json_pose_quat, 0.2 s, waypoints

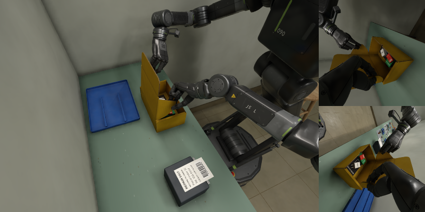R 529 -190 165, 51 4 -86, -16 99 -5, 1, tips 15 35 123, 23 49 125, 6 54 124, -10 42 57, -22 41 51. L 506 26 153, 64 6 -77, -4 100 4, 0, tips 15 -38 123, 23 -51 124, 6 -52 123, -10 -43 56, -22 -41 51. Base. Camera 675 425 676, -17 -61 -77, -96 27 0
{"right": {"position": [0.529, -0.190, 0.165], "rotation": [0.266, -0.082, 0.960, -0.002], "gripper": 0.001, "thumb": [0.015, 0.035, 0.123], "index": [0.023, 0.049, 0.125], "middle": [0.006, 0.054, 0.124], "ring": [-0.010, 0.042, 0.057], "little": [-0.022, 0.041, 0.051]}, "left": {"position": [0.506, 0.026, 0.153], "rotation": [0.340, -0.011, 0.940, 0.027], "gripper": 0.000, "thumb": [0.015, -0.038, 0.123], "index": [0.023, -0.051, 0.124], "middle": [0.006, -0.052, 0.123], "ring": [-0.010, -0.043, 0.056], "little": [-0.022, -0.041, 0.051]}, "base": [0.000, 0.000, 0.000]}

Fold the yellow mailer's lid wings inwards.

{"right": {"position": [0.515, -0.178, 0.151], "rotation": [0.358, 0.009, 0.934, 0.014], "gripper": 0.000, "thumb": [0.016, 0.045, 0.121], "index": [0.022, 0.045, 0.123], "middle": [0.006, 0.052, 0.123], "ring": [-0.010, 0.043, 0.056], "little": [-0.021, 0.041, 0.052]}, "left": {"position": [0.497, 0.011, 0.140], "rotation": [0.487, -0.090, 0.868, 0.024], "thumb": [0.015, -0.050, 0.118], "index": [0.022, -0.044, 0.122], "middle": [0.006, -0.050, 0.121], "little": [-0.021, -0.041, 0.051]}, "base": [0.001, 0.000, 0.000]}
